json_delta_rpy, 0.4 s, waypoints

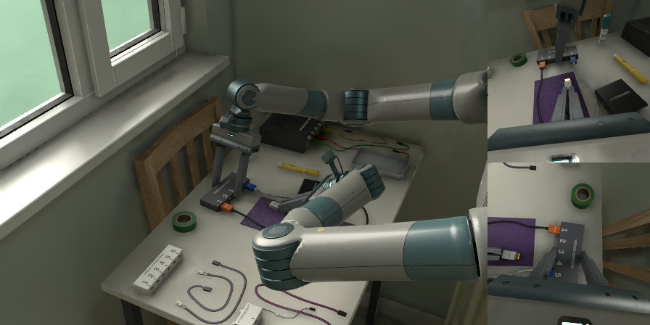R 726 -184 823, 11 33 -94, 95 -31 0, 60. L 555 -149 821, 75 -26 -61, -33 -94 0, 5. Camera 359 906 1683, 23 -79 -56, -96 -27 -1

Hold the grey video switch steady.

{"right": {"position": {"x": -0.1, "y": 0.2, "z": -0.2}, "rotation": {"roll": -0.1, "pitch": -0.1, "yaw": -0.1}, "grip": 0.39}, "left": {"position": {"x": -41.7, "y": 35.9, "z": 0.3}, "rotation": {"roll": 0.1, "pitch": 0.5, "yaw": -0.5}, "grip": 0.00}}
